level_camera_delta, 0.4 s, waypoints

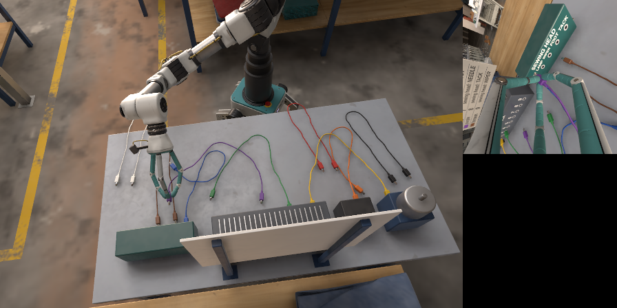R -258 906 357, 9 64 -77, -6 77 63, 7, tips 0 -6 197, 10 5 199, -12 6 199. Base. Camera 1039, -5 87 49, 100 6 0

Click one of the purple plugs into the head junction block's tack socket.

R390518477495499500506t500510497i471492488m528492488 B500500500
